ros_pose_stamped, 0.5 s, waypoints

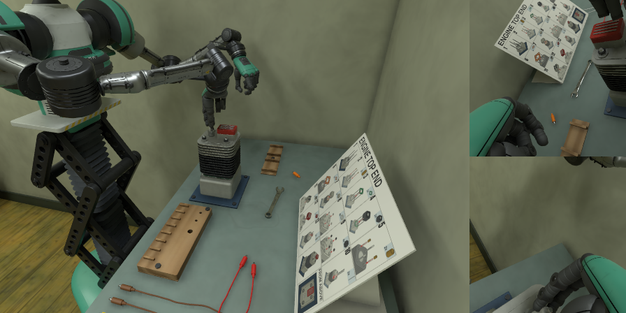R 446 65 254, 0 -1 -100, -49 87 -1, 2, tips 14 38 124, 24 54 125, 6 57 126, -10 41 56, -22 41 51. L 491 312 277, -1 2 -100, -77 64 2, 10, tips 18 -29 106, 18 -64 108, 7 -44 74, -10 -40 66, -21 -39 59. Base. Camera 747 -676 582, -25 83 -49, 96 28 -1
right_pose: {position: {x: 0.4463, y: 0.0652, z: 0.2543}, orientation: {x: 0.253, y: -0.967, z: 0.006, w: 0.003}}
right_gripper: {position: 0.0019}
right_thumb: {thumb_x: 0.0144, thumb_y: 0.0382, thumb_z: 0.1244}
right_index: {index_x: 0.0239, index_y: 0.0536, index_z: 0.1251}
right_middle: {middle_x: 0.0063, middle_y: 0.0565, middle_z: 0.1260}
right_ring: {ring_x: -0.0103, ring_y: 0.0414, ring_z: 0.0565}
right_little: {little_x: -0.0216, little_y: 0.0406, little_z: 0.0513}
left_pose: {position: {x: 0.4915, y: 0.3115, z: 0.2772}, orientation: {x: 0.425, y: -0.905, z: -0.010, w: 0.001}}
left_gripper: {position: 0.0098}
left_thumb: {thumb_x: 0.0176, thumb_y: -0.0292, thumb_z: 0.1064}
left_index: {index_x: 0.0175, index_y: -0.0644, index_z: 0.1080}
left_middle: {middle_x: 0.0065, middle_y: -0.0435, middle_z: 0.0738}
left_ring: {ring_x: -0.0100, ring_y: -0.0400, ring_z: 0.0658}
left_little: {little_x: -0.0214, little_y: -0.0389, little_z: 0.0593}
base: {forward: 0.0000, left: 0.0000, turn_left: 0.000}

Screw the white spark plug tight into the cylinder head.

right_pose: {position: {x: 0.4450, y: 0.0636, z: 0.2540}, orientation: {x: 0.133, y: -0.991, z: 0.005, w: 0.002}}
right_gripper: {position: 0.0000}
right_thumb: {thumb_x: 0.0164, thumb_y: 0.0502, thumb_z: 0.1204}
right_index: {index_x: 0.0220, index_y: 0.0486, index_z: 0.1231}
right_middle: {middle_x: 0.0053, middle_y: 0.0475, middle_z: 0.1220}
right_ring: {ring_x: -0.0101, ring_y: 0.0433, ring_z: 0.0556}
right_little: {little_x: -0.0215, little_y: 0.0415, little_z: 0.0513}
left_pose: {position: {x: 0.4907, y: 0.3106, z: 0.2779}, orientation: {x: 0.424, y: -0.905, z: -0.010, w: 0.000}}
left_gripper: {position: 0.0100}
left_thumb: {thumb_x: 0.0176, thumb_y: -0.0286, thumb_z: 0.1064}
left_index: {index_x: 0.0173, index_y: -0.0642, index_z: 0.1079}
left_middle: {middle_x: 0.0065, middle_y: -0.0436, middle_z: 0.0740}
left_ring: {ring_x: -0.0100, ring_y: -0.0401, ring_z: 0.0658}
left_little: {little_x: -0.0213, little_y: -0.0389, little_z: 0.0593}
base: {forward: -0.0001, left: -0.0001, turn_left: 0.000}
